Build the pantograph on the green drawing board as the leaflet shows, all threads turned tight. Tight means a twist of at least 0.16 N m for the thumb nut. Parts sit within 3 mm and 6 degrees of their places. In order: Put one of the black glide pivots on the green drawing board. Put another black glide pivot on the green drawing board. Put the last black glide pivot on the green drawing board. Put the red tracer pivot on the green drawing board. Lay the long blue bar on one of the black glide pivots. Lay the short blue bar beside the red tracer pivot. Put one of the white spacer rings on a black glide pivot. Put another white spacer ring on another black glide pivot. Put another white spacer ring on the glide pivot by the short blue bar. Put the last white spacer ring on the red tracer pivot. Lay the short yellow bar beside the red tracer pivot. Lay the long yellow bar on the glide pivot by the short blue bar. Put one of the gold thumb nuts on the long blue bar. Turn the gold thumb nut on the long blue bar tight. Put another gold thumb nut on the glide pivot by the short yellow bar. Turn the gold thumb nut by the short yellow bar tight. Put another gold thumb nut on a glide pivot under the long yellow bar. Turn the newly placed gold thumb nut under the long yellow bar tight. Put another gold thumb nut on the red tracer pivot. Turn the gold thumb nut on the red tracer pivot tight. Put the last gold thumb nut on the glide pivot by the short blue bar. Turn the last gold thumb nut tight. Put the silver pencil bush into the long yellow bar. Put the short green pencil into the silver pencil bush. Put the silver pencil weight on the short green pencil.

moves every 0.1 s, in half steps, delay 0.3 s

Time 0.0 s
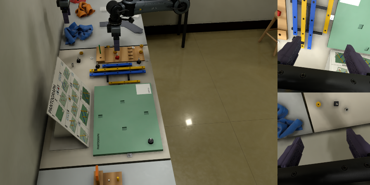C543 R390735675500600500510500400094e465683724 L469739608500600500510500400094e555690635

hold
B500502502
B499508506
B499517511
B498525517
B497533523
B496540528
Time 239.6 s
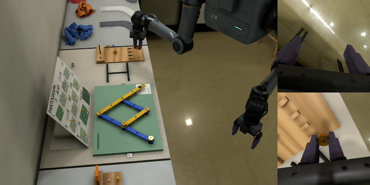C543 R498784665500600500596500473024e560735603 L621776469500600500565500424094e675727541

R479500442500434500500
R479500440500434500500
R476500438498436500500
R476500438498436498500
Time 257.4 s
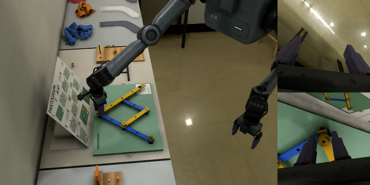C543 R448793531500600500434500575034e512694560 L621776469500600500565500424094e675727541

R502500500500392500500
R500500500500392500500
R500500500500392500500
R500500500500392500500
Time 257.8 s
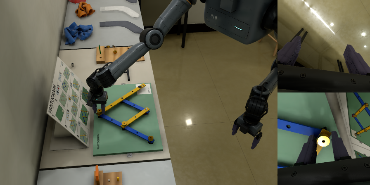C543 R448793531500600500400500501034e516698560 L620776469500600500565500424094e675727541

R500502500500392500500
R500502502500392500500
R500500502500392500500
R500500500500394498500
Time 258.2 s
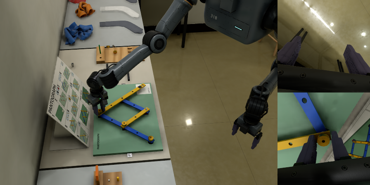C543 R448793531500600501433500426034e520704563 L620776469500600500565500424094e675727541

R500500500500394498500
R498500500498394500500
R500502500498394500500
R500500502500394500500
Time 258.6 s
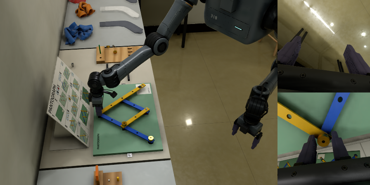C543 R448793531500600501510501401034e523711568 L621776469500600500565500424094e675727541

R498498500500392500500
R498500500498392498500
R500502500498394498500
R500500500500394500500
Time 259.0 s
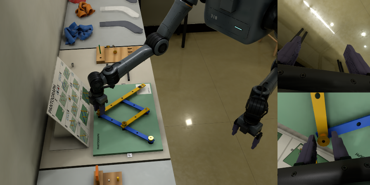C543 R448793531500600501581501441034e524715575 L621776469500600500565500424094e675727541

R500500500500394500500
R500500500500392500500
R500500500498392500500
R498498500498394498500
